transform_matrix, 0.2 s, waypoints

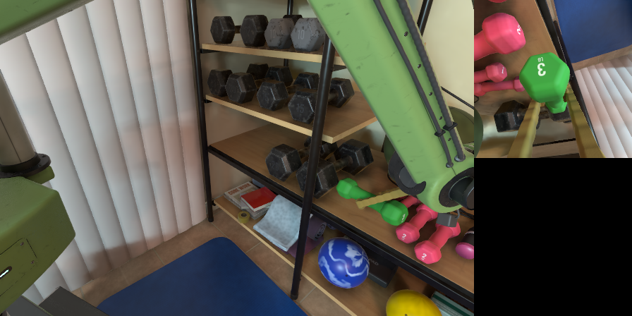R 598 620 520, -56 40 -73, -58 -81 0, 30. Camera 521 9 930, -38 79 -48, 91 42 -2
matrix: 0.593 -0.582 -0.557 0.598 -0.426 -0.813 0.397 0.620 -0.683 0.002 -0.730 0.520; gripper: 0.030

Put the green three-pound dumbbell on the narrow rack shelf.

matrix: 0.591 -0.586 -0.555 0.590 -0.428 -0.811 0.399 0.600 -0.684 0.002 -0.729 0.534; gripper: 0.000
